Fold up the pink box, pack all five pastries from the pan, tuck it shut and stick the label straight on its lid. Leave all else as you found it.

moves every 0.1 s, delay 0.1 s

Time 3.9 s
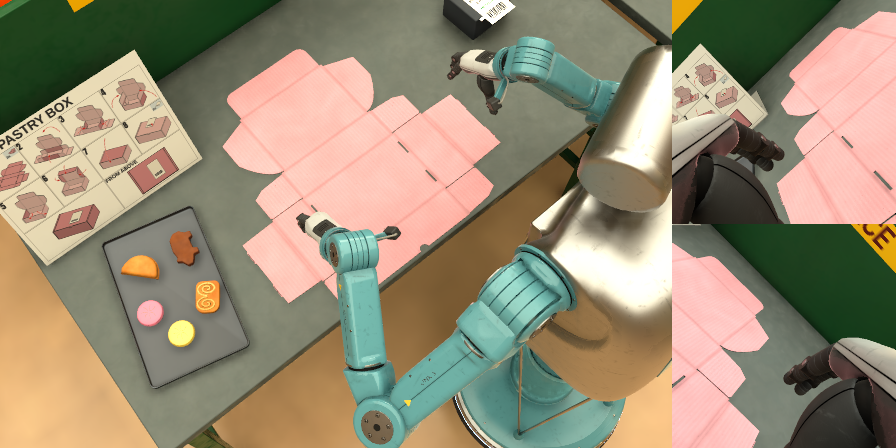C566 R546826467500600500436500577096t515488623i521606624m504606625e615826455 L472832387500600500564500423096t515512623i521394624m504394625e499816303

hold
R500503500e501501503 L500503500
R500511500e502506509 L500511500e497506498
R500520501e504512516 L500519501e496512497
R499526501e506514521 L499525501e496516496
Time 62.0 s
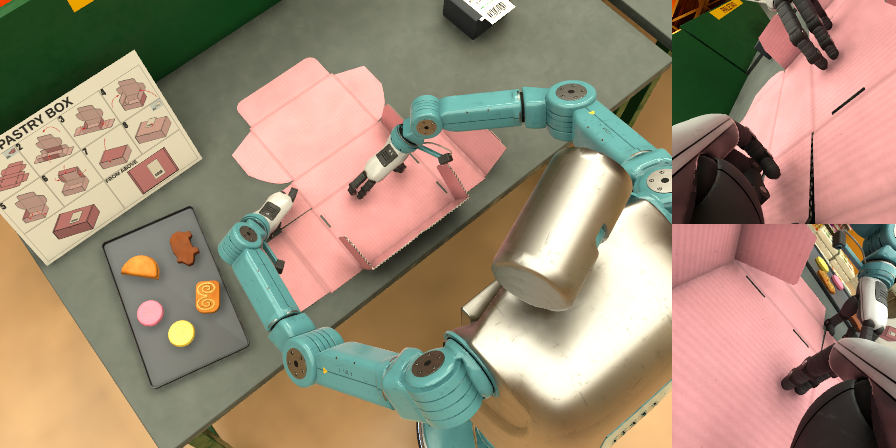C566 R497877443490599511416497447096t515488622i520599626m504607625e590817448 L443880425497596529450524417028t515483607i516424607m506456574e466833334

L504496504
L504493504500501499500t502497499
Ri502492502 L504491504
L505488505500501498500t503496499
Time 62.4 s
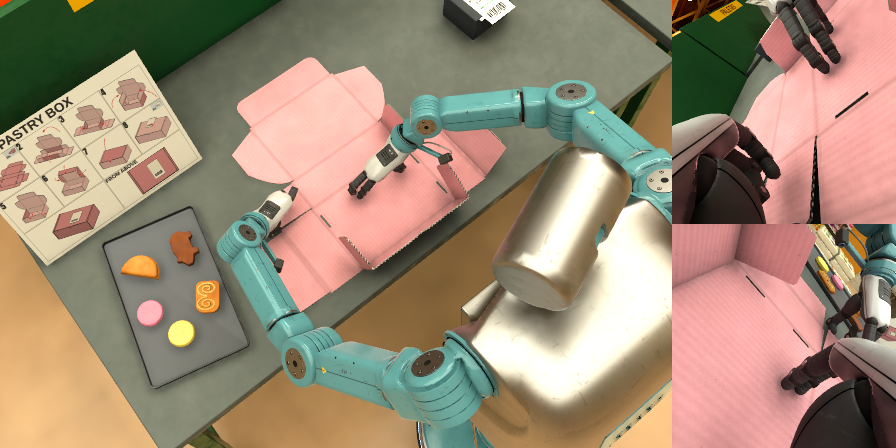C566 R497877443490599511416497447096t515488622i521599626m504607625e590817448 L443878425498596529449524417028t516483607i516424607m506456574e466833333

Ri502492501 L507485506500502498500
L509483507500502498500
Ri501493501 L510483509500502498500
L513483511500502498500
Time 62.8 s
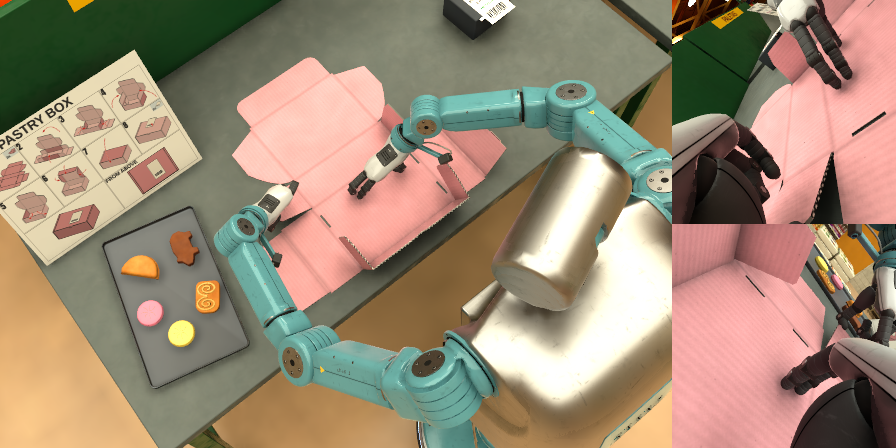C566 R497877443490599511415497447096t515488622i521599626m504607625e590817448 L445872426500596529448525418027t516482606i516424607m506456574e465831334

Ri501491502 L515482512500502498500
L517484514500503498500
L518488515500503498500
L518495515500503498500
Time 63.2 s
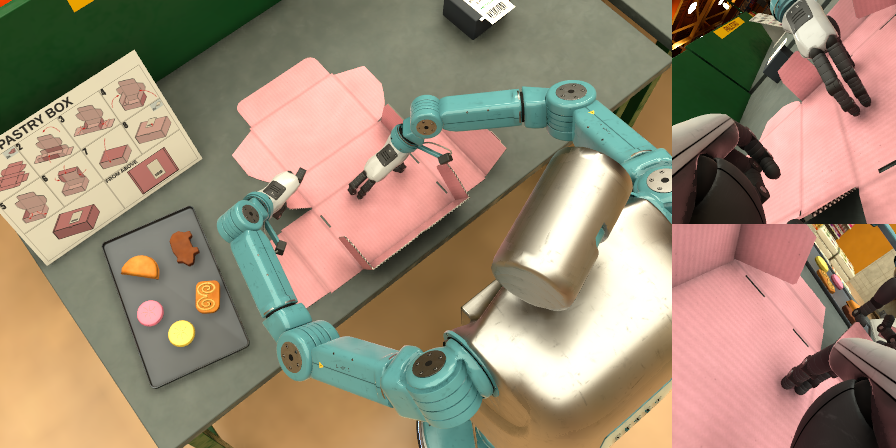C566 R497877443490599511415497447096t515488622i521599626m504607625e590817448 L451863431503596529445526420025t517481606i516424607m506456574e465829337

L518502515500502498500t500499500
Ri501490502 L522507518500503497500
L526508521500504497500
L527509523501504497500t499500500
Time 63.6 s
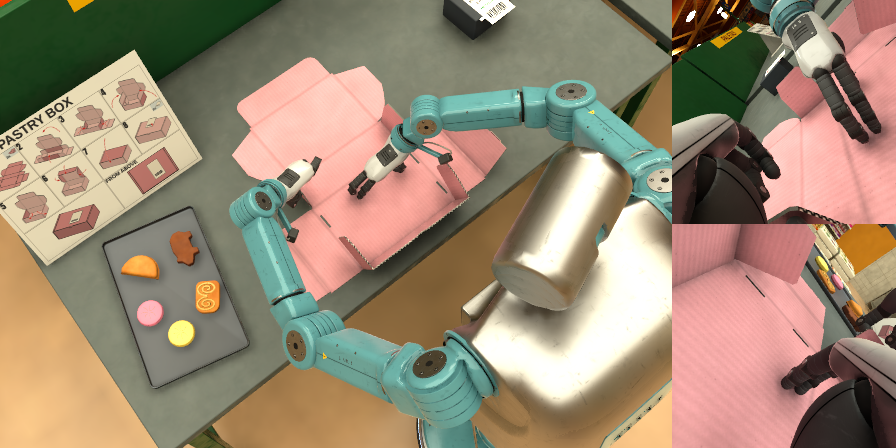C566 R497877443490599511415497447096t515488622i521599626m504607625e590817448 L459863436507596529443527422025t518480606i516424607m506456574e467830341

L526511522501503498500
L523514519t499501501
L519517516
L513519512
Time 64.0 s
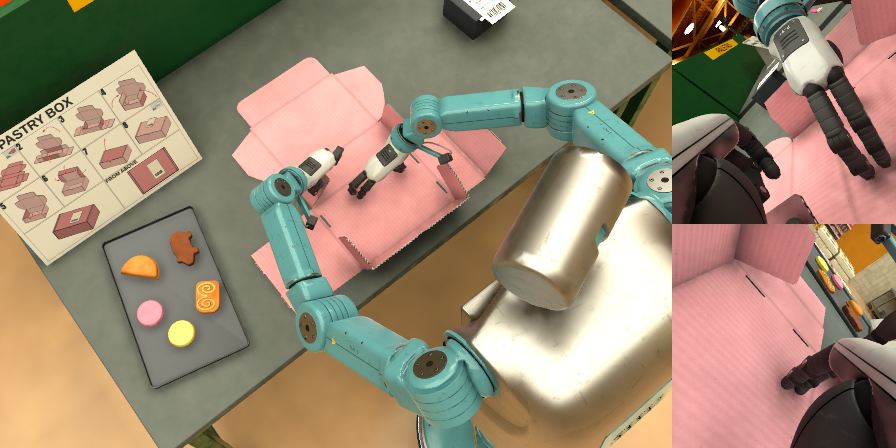C566 R497877443490599511415497447096t515488622i521599626m504607625e590817448 L471868445511595529441530425025t517481606i516424607m506456574e474831350

L509518509
L506515506
L504512505t499501500
L501508503
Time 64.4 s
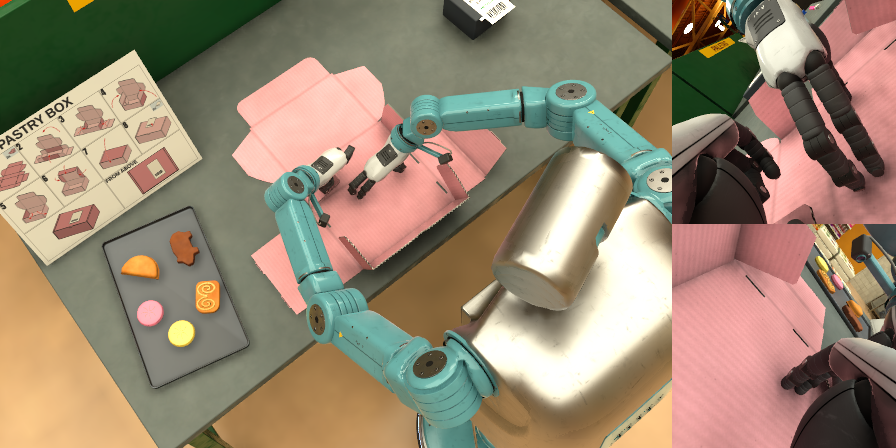C566 R497877443490599511415497447096t515488622i521599626m504607625e590817448 L475875448511595529441530425026t516481607i516424607m506456574e477831352

hold
hold
L498499500
L492490499
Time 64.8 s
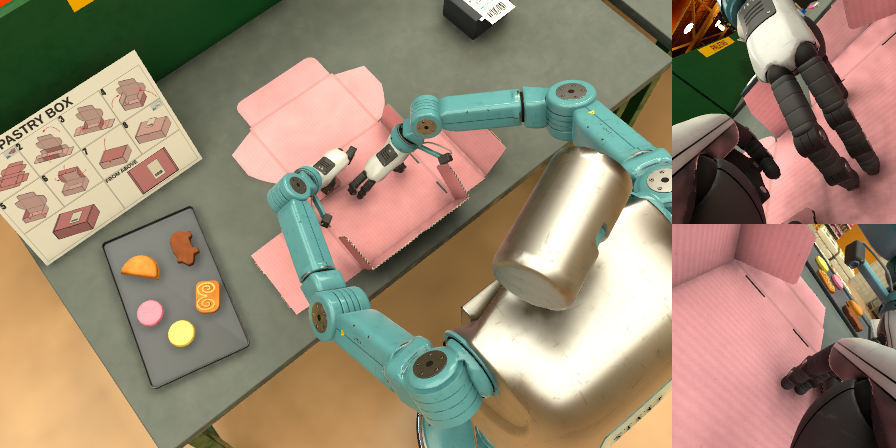C566 R497877443490599511415497447096t515488622i521599626m504607625e590817448 L476876449511595529441530425026t516482607i516424607m506456574e478831353

L486481497t501500500
L482474492
L482474488
L488484491499500499500
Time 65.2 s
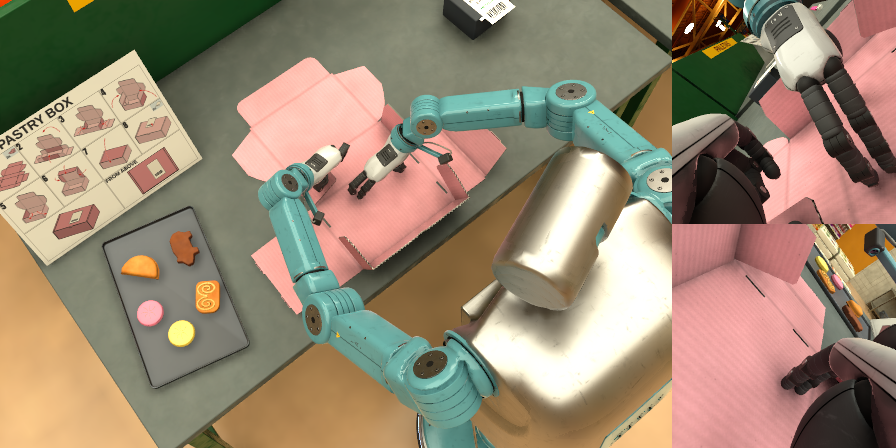C566 R497877443490599511415497447096t515488622i521599626m504607625e590817448 L470867446511595529441530425027t516482607i516424607m506456574e473829349

hold
L499501501
hold
hold
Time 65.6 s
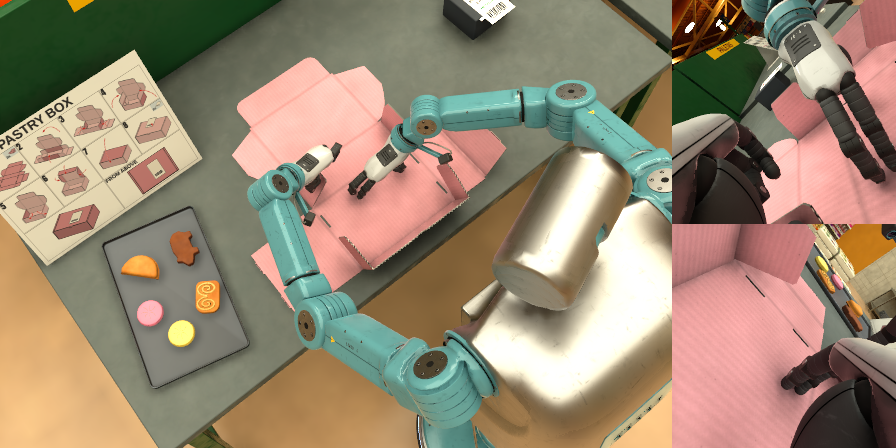C566 R497877443490599511415497447096t515488622i521599626m504607625e590817448 L468864444511595529441530425027t516482607i516424607m506456574e472829349

hold
L491495494e492497492
L483489487500499501500
L478486484500498501500
Rt502504501 L480487485500498501500
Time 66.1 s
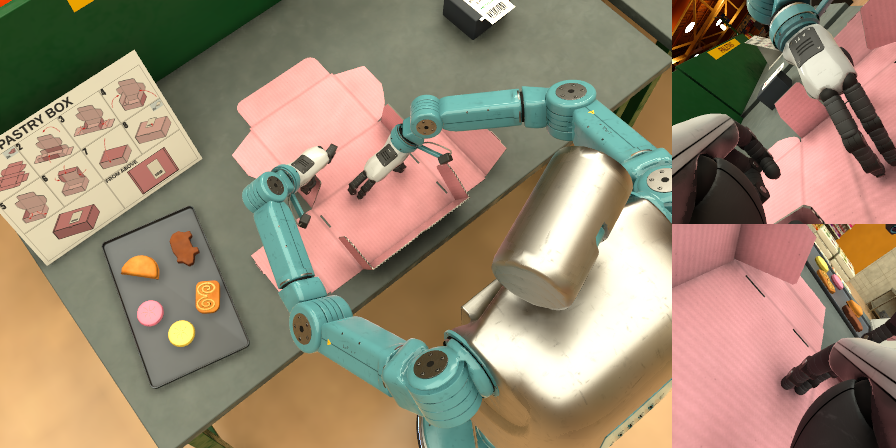C566 R497877443490599511415497447096t515488622i521599626m504607625e590817448 L465861441510595529441529425027t516482607i516424607m506456574e469828346

L487492491
hold
hold
L499501501
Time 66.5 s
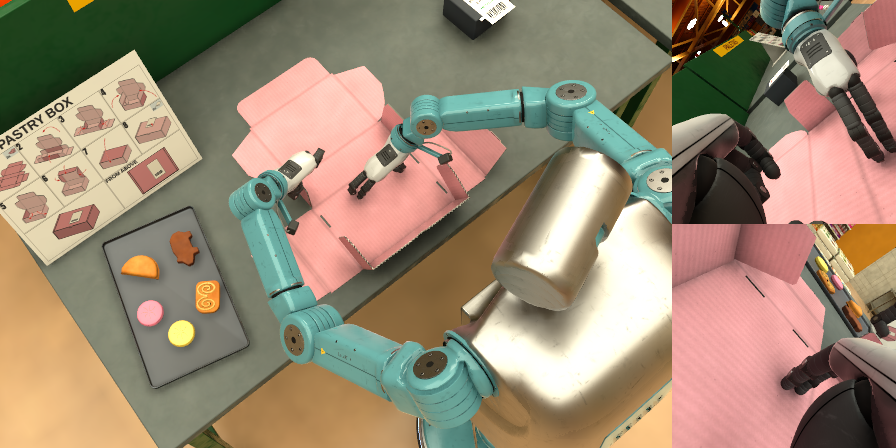C566 R497877443490599511416497447096t515488622i521599626m504607625e590817448 L459857437509595529442529424027t516482607i516424607m506456574e466827342

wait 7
Rt503504501
hold
hold
hold
hold
Rt503504500
hold
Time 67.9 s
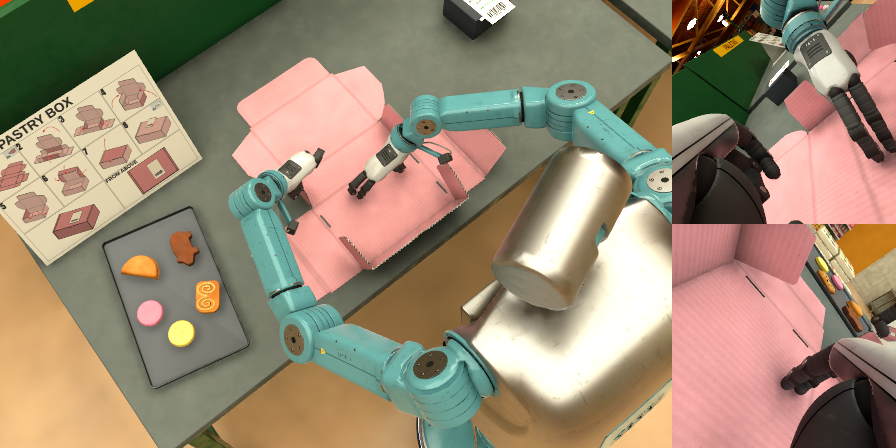C566 R497877443490599511416497446096t516488622i521599626m504607625e590817448 L459857437509595529442529424027t516482607i516424607m506456574e466827342

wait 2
Rt504504501
hold
Rt504505501
hold
L497502496499501500500
L490502478496505500500
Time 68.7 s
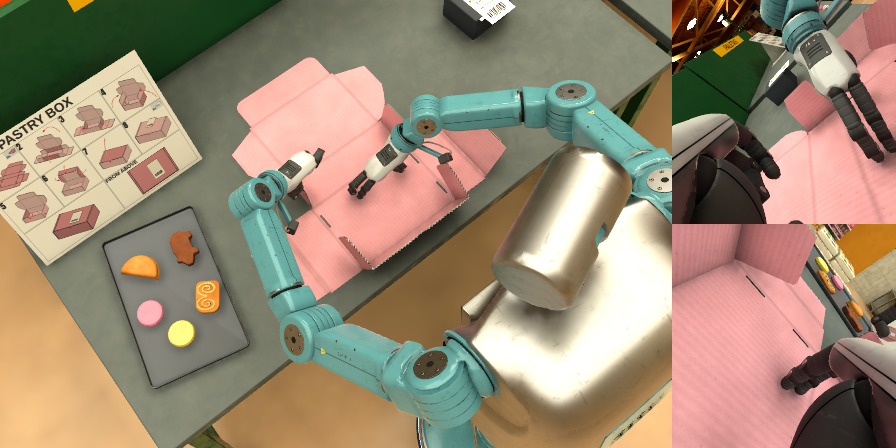C566 R497877443490599511416497446096t516488621i521599626m504607625e590817448 L459857437509595529442529424027t516482607i516424607m506456574e466827342

L483503460494508499500
L479506451493509499500
L479511450493508500500
L480518451495506500500
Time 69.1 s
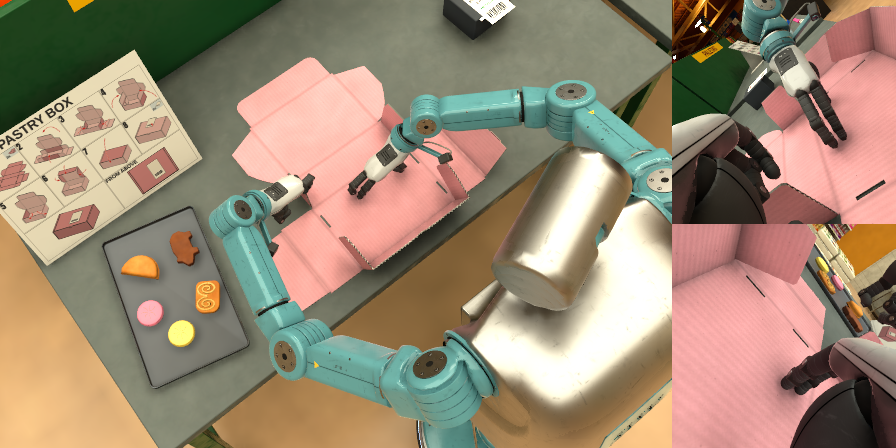C566 R497877443490599511416497446096t516488621i521599626m504607625e590817448 L452859420511597520434523428027t516482607i516424607m506456574e461827335

L481524453496505500500
L480527454496505499500
L481528457497504500500
L485533464497503500500
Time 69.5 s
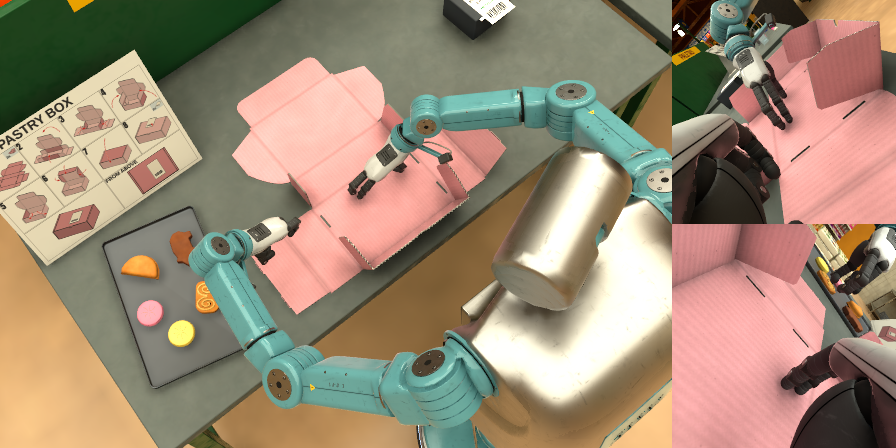C566 R497877443490599511416497446096t516488621i521599626m504607625e590817448 L443870398512598514429519432027t516482607i516424607m506456574e458829321

L490536473498503500500
L495529487
L500518498
L504508505499500500500
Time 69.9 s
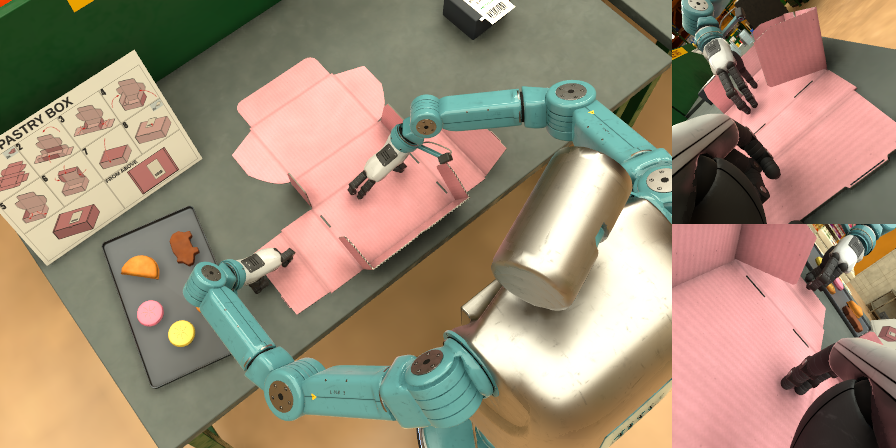C566 R497877443490599511416497446096t516488621i521599626m504607625e590817448 L441881391513598513427518434026t516482606i516424607m506456574e459830319

L507505506
L506505506
Ri500491502 L504504504
L504503504t500499500
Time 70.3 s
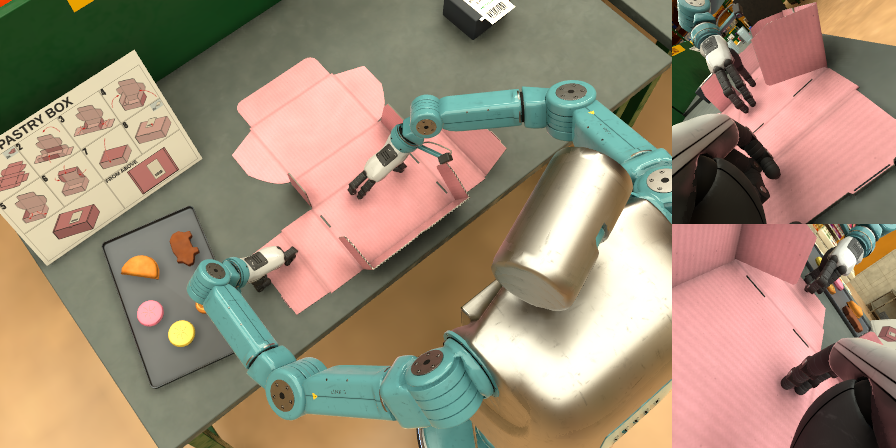C566 R497877443490599511416497446096t516488621i521599626m504607625e590817448 L442881392512599512427517434028t516483607i516424607m506456574e460831319

L504501504
L503499504
L503496503t500497499
Ri501492501 L503493504
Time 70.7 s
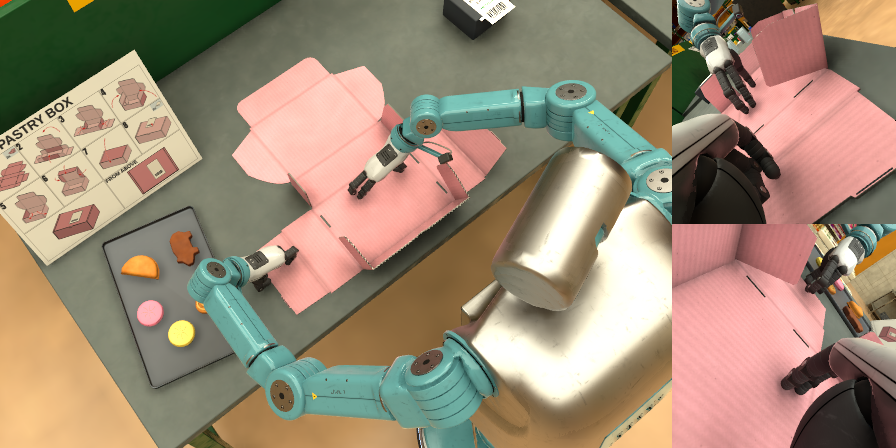C566 R497877443490599511416497446096t516488621i521599626m504607625e590817448 L442880392512599512427517434029t516484608i516424607m506456574e460831319

L503490504t501496498
L504487505
L506485506t501495497
Ri501491502 L508484508
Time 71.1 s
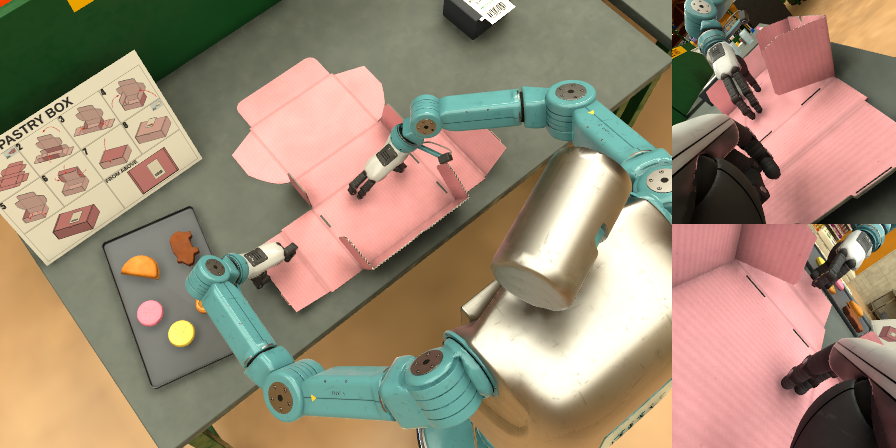C566 R497877443490599511416497446096t516488621i521600626m504607625e590817448 L442875392512599512427517434028t516484607i516424607m506456574e459830318

Ri501490502 L510483509t501495497
L513483512
L516484514e498497501
L518486515e499498502
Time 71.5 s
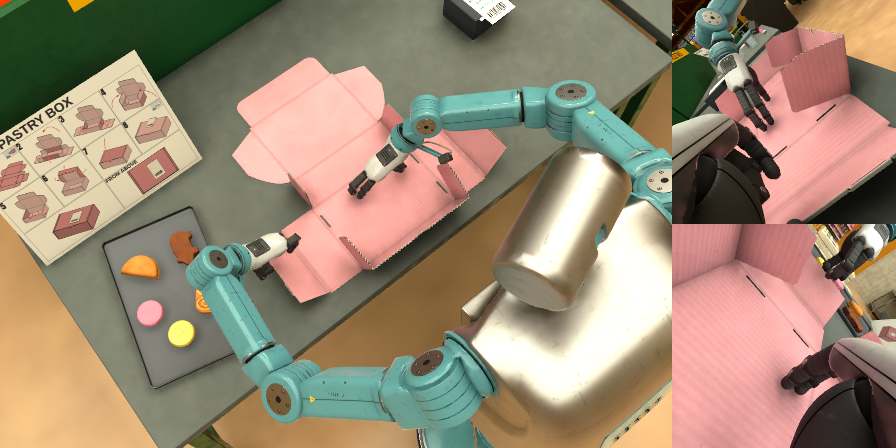C566 R497877443490599511416497446096t516488621i521599626m504607625e590817448 L446866395512599512427517434025t517481606i516424607m506456574e458828317

L519490516t501498499
L519498516t501499500
L519506516
L520511516t500501501
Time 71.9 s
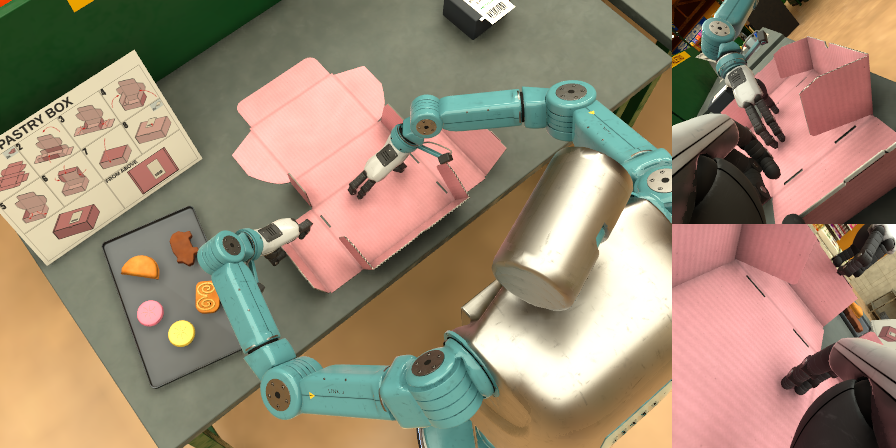C566 R497877443490599511416497446096t516488621i521599626m504607625e590817448 L452862400512599512427517434022t517478604i516424607m506456574e458828319

L521513517t499503502
Rt504504501 L519514515t499506503
L514513512t499509504
L507507508t499508503
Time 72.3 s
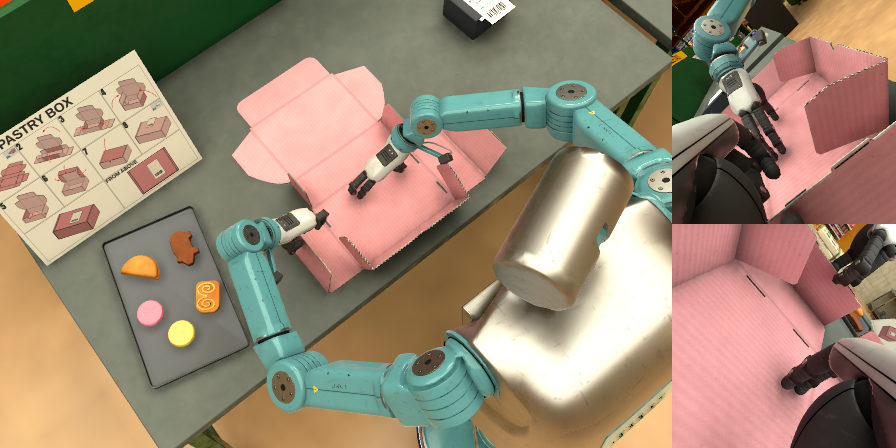C566 R497877443490599511416497446096t516488622i521599626m504607625e590817448 L461865406512599511427517434026t516481606i516424607m506456574e461831323

L500501502t499504501
L488502492
L476504483
L467506475t500499500
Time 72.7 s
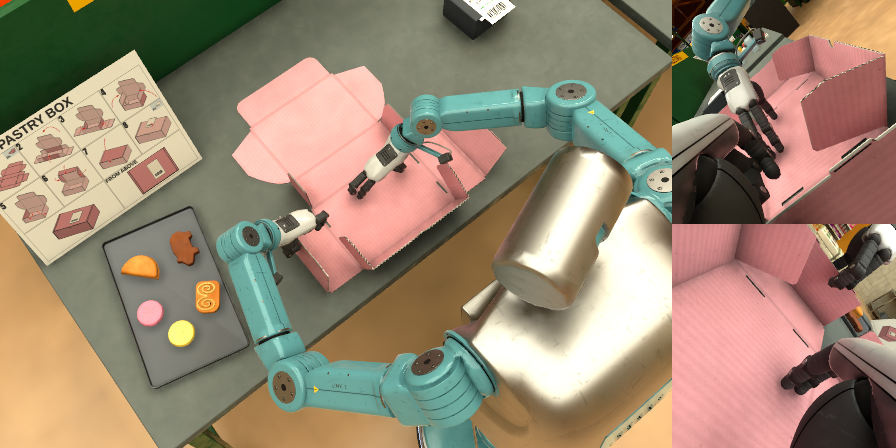C566 R497877443490599511416497446096t516488622i521599626m504607625e590817448 L458865404513598512427517434030t515485607i516424607m506456574e461831322

L465503474t501498500
L473485483500500501500t501498499
L485468496501501504500t501498499
L498468515504501510500
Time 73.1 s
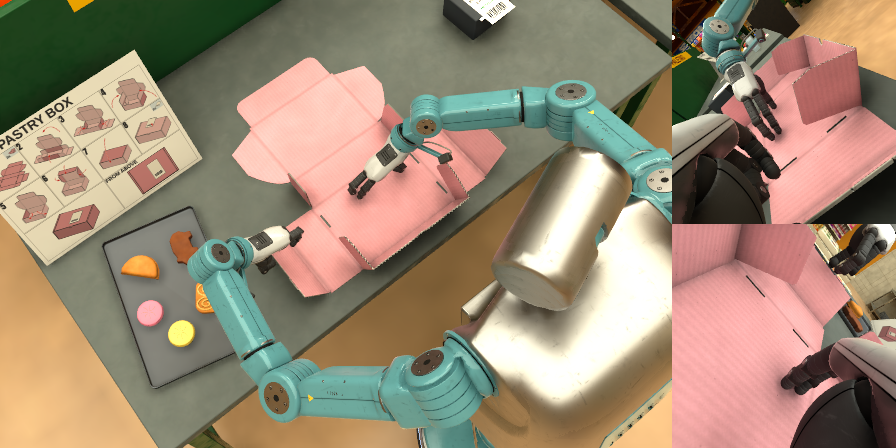C566 R497877443490599511416497446096t516488622i521599626m504607625e590817448 L446862395512598513427517434028t516483607i516424607m506456574e457828317

Ri500490502 L507478530506502514500
L512485538507502515500
Ri500491502 L512489536507502514500
L507494522504501509500
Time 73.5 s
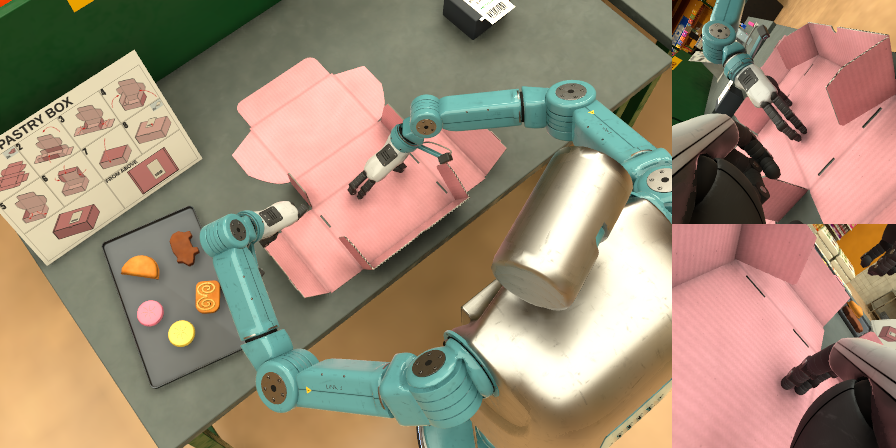C566 R497877443490599511416497446096t516488622i521599626m504607625e590817448 L449852409491597523422507438027t517482606i516424607m506456574e457825323

hold
L499501502
hold
hold
hold
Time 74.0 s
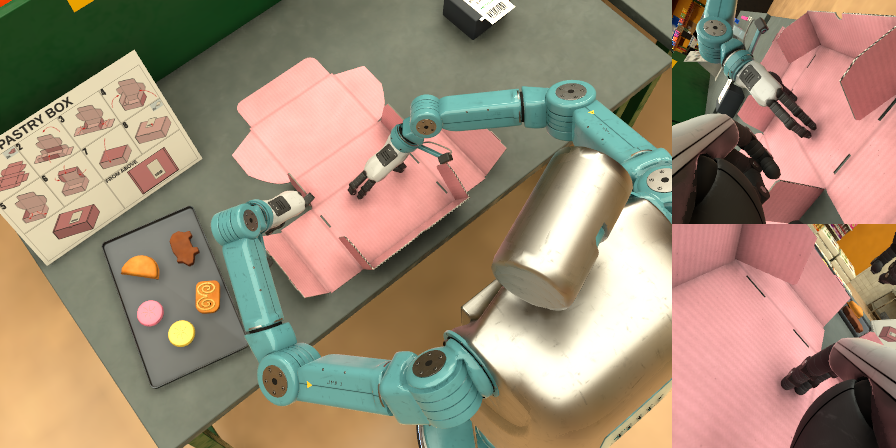C566 R497877443490599511416497446096t516488622i521599626m504607625e590817448 L450851411488596524422506438027t517482606i516424607m506456574e457825324

Li500500501
Lt501502506i499496508
Lt502510513i498486515
Lt498520517i499476515
Ri501492502 Lt495526510i500477507
Ri501492501 Lt499519504i501487501
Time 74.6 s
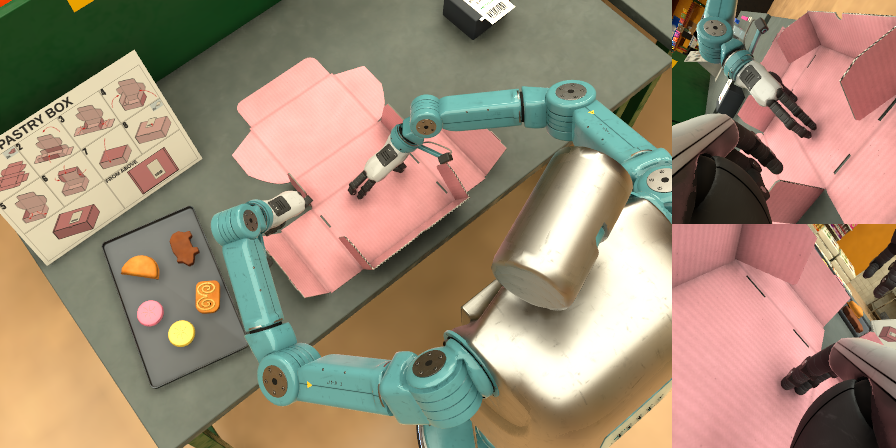C566 R497877443490599511416497446096t516488622i521599626m504607625e590817448 L450851411488596524422506438052t517497623i514403625m506456574e457825324

Lt501509500i501495499
Ri501493501 Lt501504500
Ri501492502
Lt499498501i500502501
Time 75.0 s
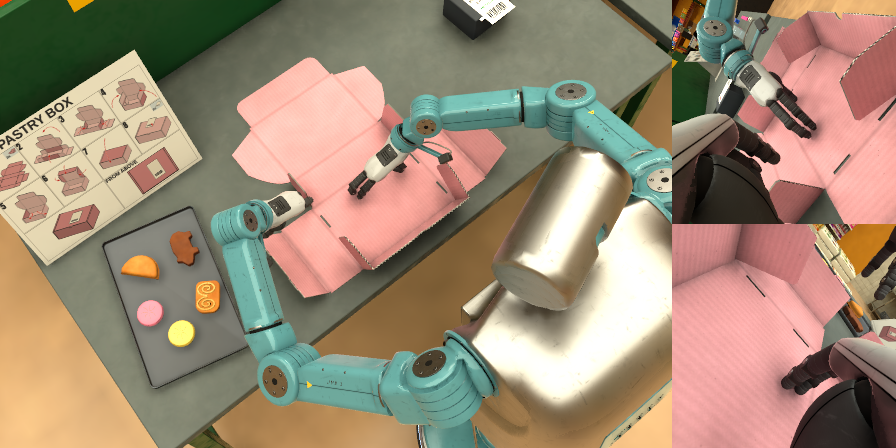C566 R497877443490599511416497446096t516488622i521600626m504607625e590816448 L450851411488596524422506438070t516511623i515395624m506456574e457825324

R501510500i501491502 L500502506501500501500t500491501i500511502
R498501501 L502504515501500502500t500485501i500517501
R490498502 L505505522501501503500t500488501
R480498504501501499500t500501501 L506504524502501503500t500492500i500510499
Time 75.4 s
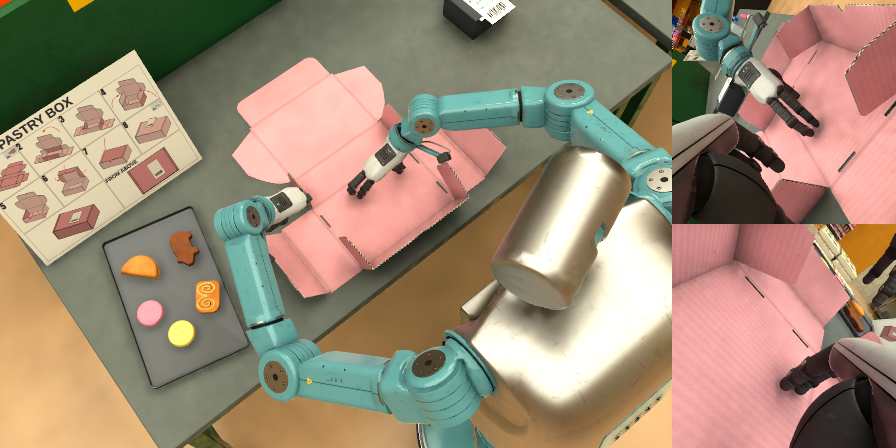C566 R495876443491599510416498446094t519491622i522594627m504607625e588816448 L451852416486596525421505439051t515499626i515411625m506456574e458825328

R481500504t497497501i499497500 L506503523502500504500i500511500
R489501502t496497501i499500500 L505504522502500504500t500499498i500512501
R498501501t497497500 L505504522501501503500t500493499i500506500
L506504523501501503500t500489500i500504500
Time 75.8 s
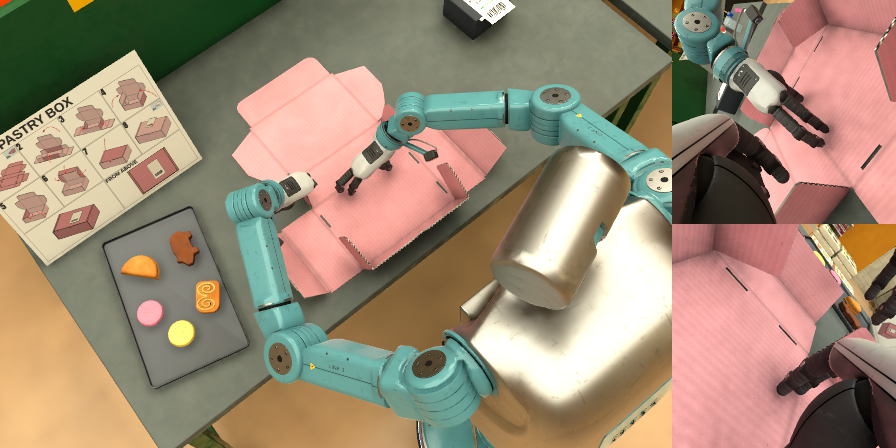C566 R490876444491599511415499447096t516488623i521591627m504607625e582816445 L453854426482594527421502439040t516494624i515423626m506456574e460825335

R500501500i499503499 L506504523502500503500t500489500
Ri499504499 L505505522502500504500t500498500i500505500
Ri499505499 L504503516t500489499i501515498m500500498
Ri500509498 L502501508t500497500i499500500m500500501
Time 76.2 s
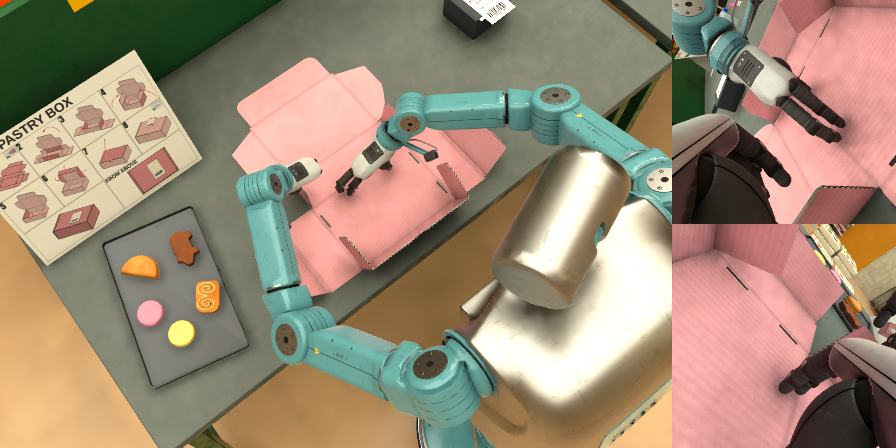C566 R490876444492599511415499447096t515488623i520595627m504607625e582816445 L455855434478593529420500440030t516486624i516426625m506457574e463824341

Ri501510498 Li500499500m500500501
Lt499501500i499492501
hold
Ri500501500
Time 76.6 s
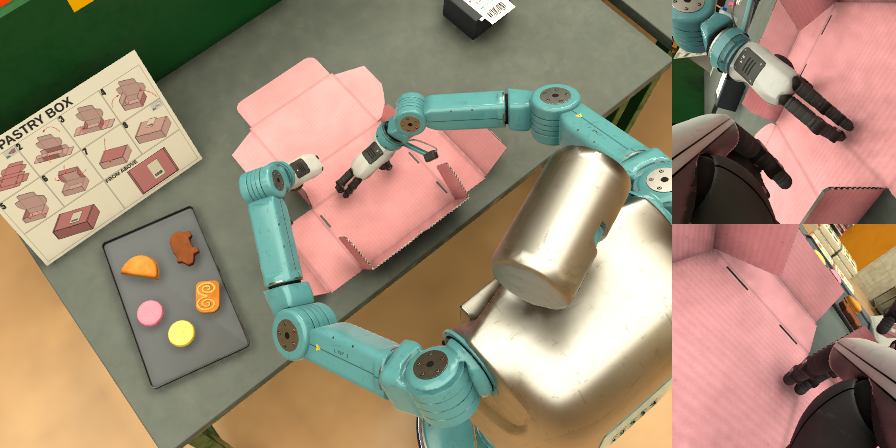C566 R490876444492599511415499447096t515487623i521605624m504607625e582816445 L455855435477593530420500440025t515482624i515426625m506457574e463824342

hold
L501500499
R501500499
L500500499
hold
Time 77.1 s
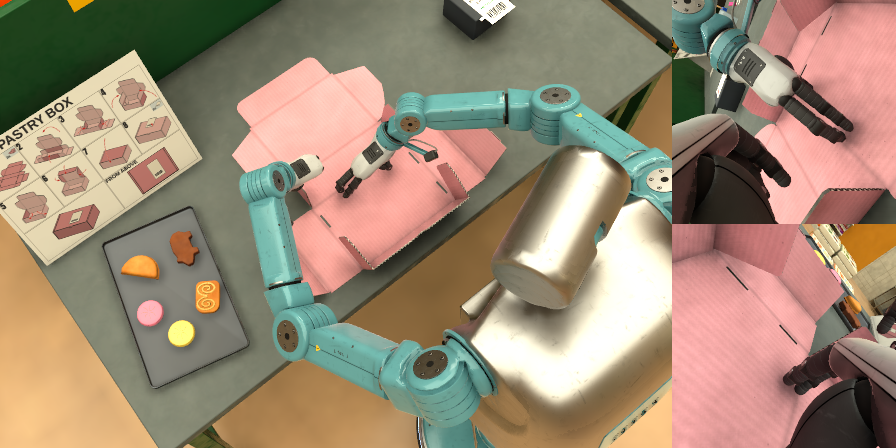C566 R490876444492599511415499447096t515488623i521604625m504607625e583816445 L456855435477593530420500440026t515482624i515425626m506457574e463824342

hold
L500501500t500499500i500501500
R500503500 L499505501t500495500i500505500
R500506500 L498509502
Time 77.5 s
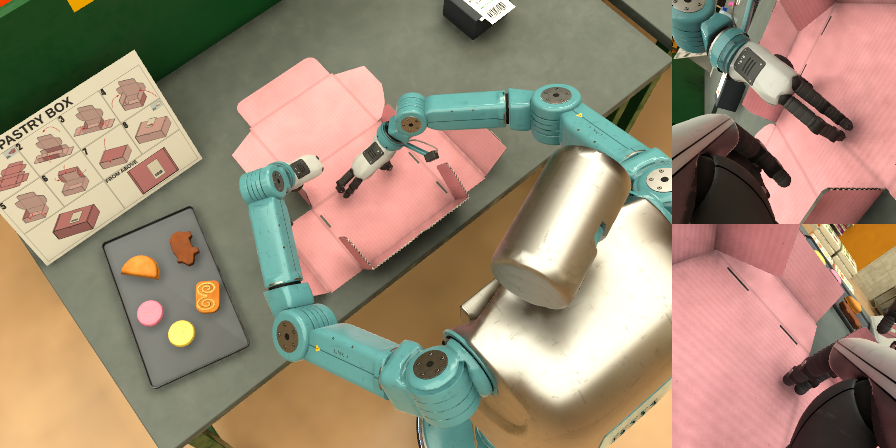C566 R490877444492599511415499447096t515488623i521604625m504607625e583816445 L455855435477593530420500440024t515480624i515426626m506457574e463824342

R500508500 L497512503t500495500i500506500
R500509500 L497512503t500496500i500506500
R500511500t500501500i500502499 L496512503t500497500i500506500
R501513501 L496512503t500497500i500506500
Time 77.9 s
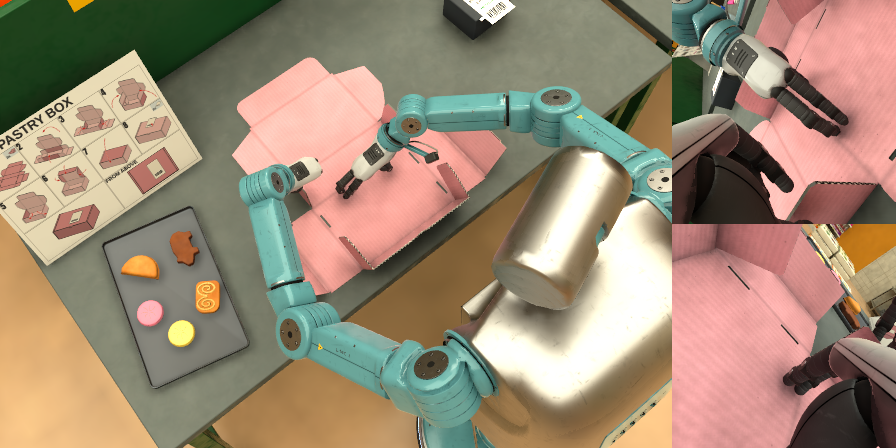C566 R490877444490599511415497447096t515486622i521604625m504606625e583817445 L455859436477593530420500440016t515475624i515432626m506457574e464825343

R501514501i500503499 L496512504t500496500i500506500
Rt500504502i500504499m499502501 L497511504t500496500i500506500
Ri500505498 L497507503t500496500i501506500
Rt500505502m499503501 Lt500496500i501506500
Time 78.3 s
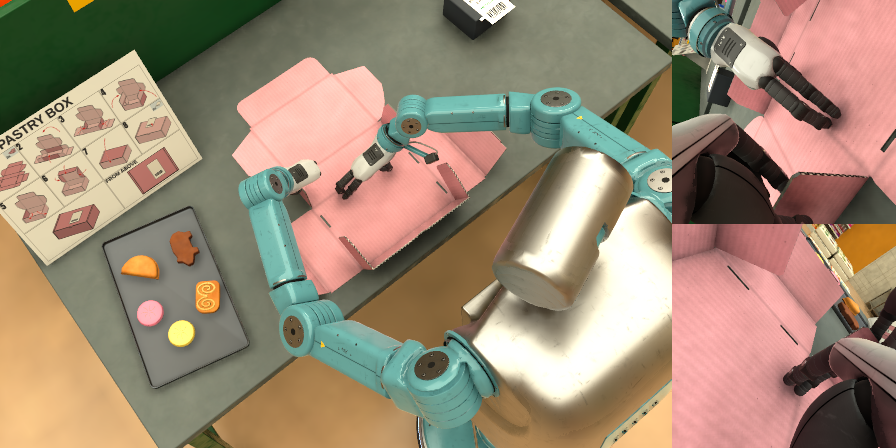C566 R490877444489599511415497447096t515485622i521605624m505605625e582817444 L454864437477593530420500440008t515471624i515439626m506457574e466825345

Rt500505502 Lt500496500i501506500
Rt501506502m499504501 Lt500496500i501506500
Ri501504499 Lt500496500i501506499
Rm499504501 Lt500496500
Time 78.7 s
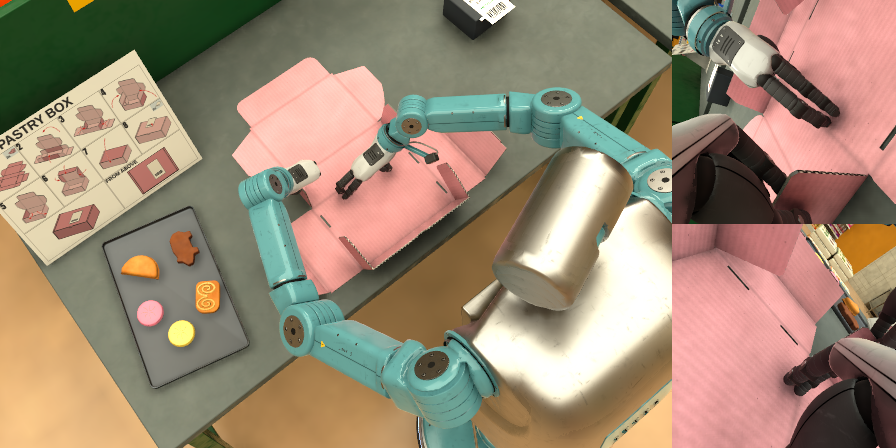C566 R490877444489599511415497447096t515486622i521606624m505605625e583817445 L453864437477593530420500440000t515466624i517447626m506457574e466825345

Rt501507502m499505501 Lt500495500
Ri500499500 Lt500499500
Rm498505501 Lt501489496i502512495m500500498
Rt501508503i499498501 Lt502478491i504524489m500500497
Rm498505500 Lt504470486i506530483m500500497
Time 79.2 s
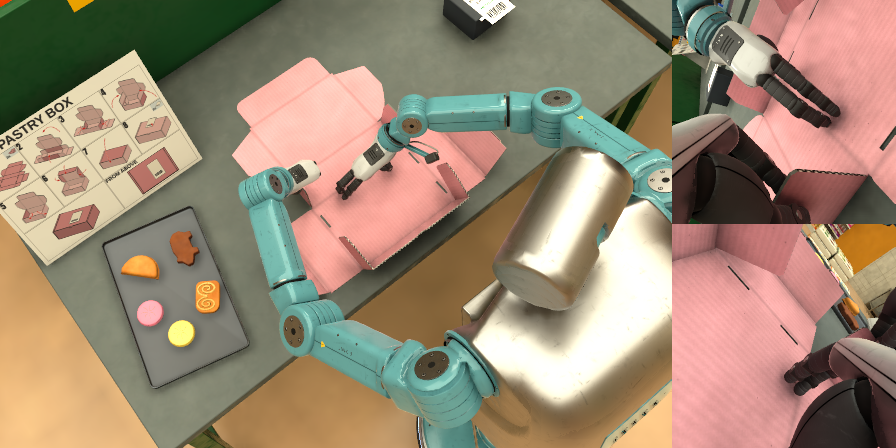C566 R490877444489599511415497447096t515486622i522607624m505605626e583817445 L453864437477593530420500440000t516464624i517449625m506456574e466825345

Rm498505500 L498502502m500500497
Rt501508502 L497502502t503470485i506529483m500500497
Lm500500497
Lm500500497
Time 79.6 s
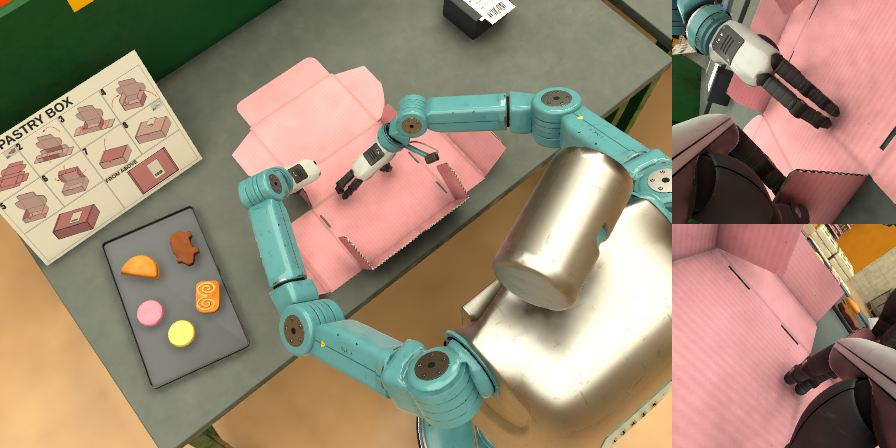C566 R490877444490599511415497447096t515487623i521606624m503607625e583817445 L453864437477593530420500440000t516462624i517451625m506456570e466825345

Rt501509502m500503500
Rt501509503 Lt503471486m500500497
Ri501499500m500502500 L500500499501500501500
Rt501510502m501501500 L503496495m500500497
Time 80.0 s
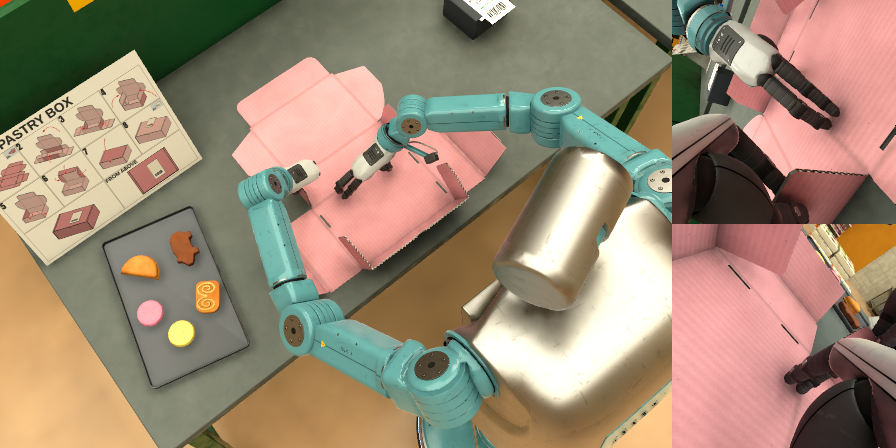C566 R490877444490599511415498447096t515487623i521606624m503609625e582817445 L453864437477593530420500440000t516462624i517451625m506456566e466825345

Rt501510502 L507494492502500501500
Rm501500501 L510494491502500502500
Rt501511503 L512495490502500502500m500499499
L513496490503501502500
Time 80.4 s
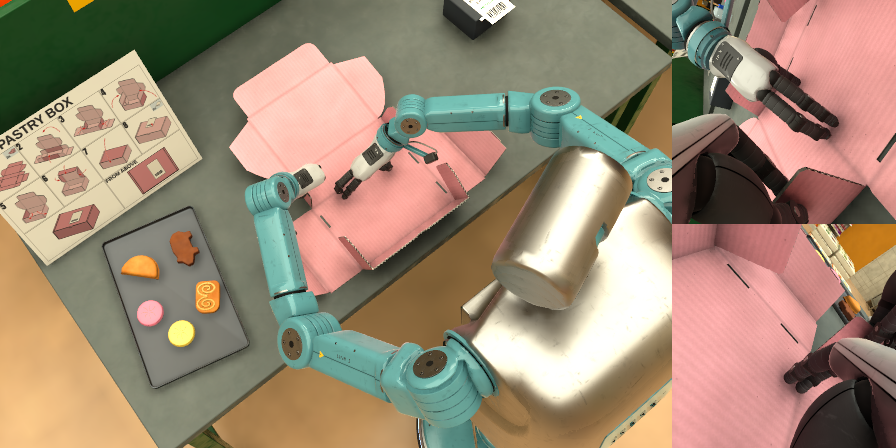C566 R490877444490599511415498447096t515487622i522606624m505609625e582817445 L456862434475591533421500439000t515462624i517451625m506456564e465828340

Rt501510502m499498501 L514496489503501502500
Rt500509502 L515497489503500502500
Rt500508501i499499500m498497501 L514499489502500502500
Rt500507501m498496502 L514501489502501501500
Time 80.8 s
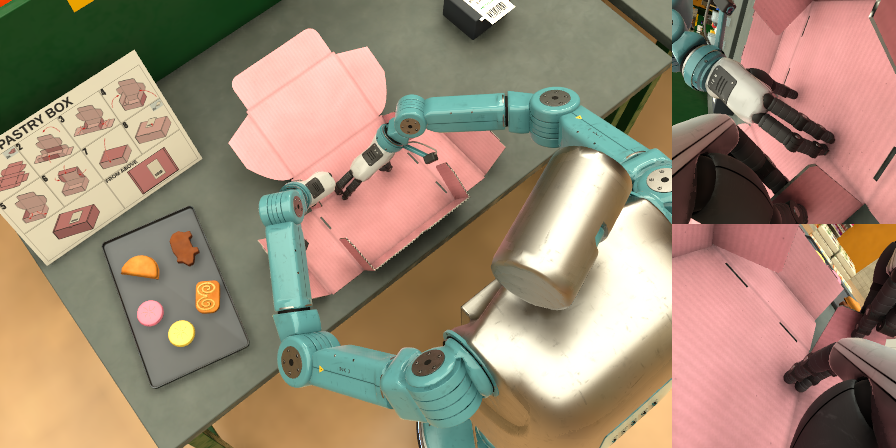C566 R490877444491599511415498447096t515487622i522606624m505609625e582817445 L461861429471588537421500439000t515462624i517450625m506455563e464832332

Rt500506501 L514503488502501501500
R499501501500500500500t500509502i499495502m498490502 L499501501500500500500
Rt500510503i499491503m498487502
Rt500508502i500494502m499487501
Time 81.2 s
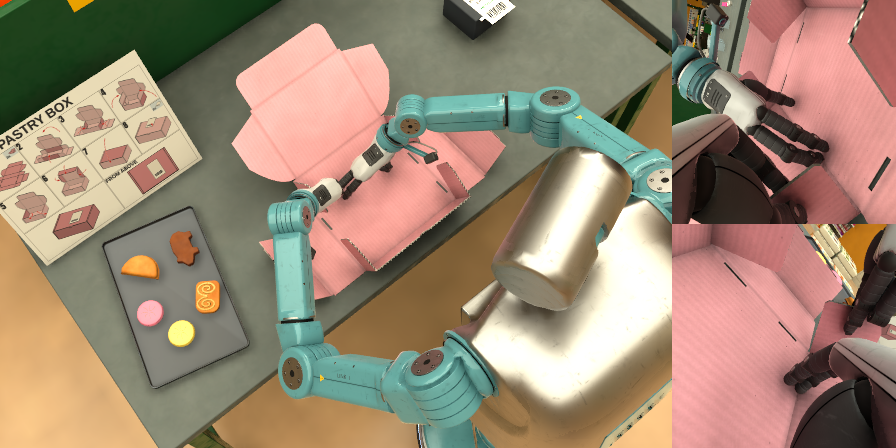C566 R490877444491599511416498446096t515492623i521603625m505605626e582816445 L462861428469587539421500439000t515462624i517450625m506455563e465834327

Rt500502501i501499500
Rt500502501m498493500
hold
Rt500501500i500501500
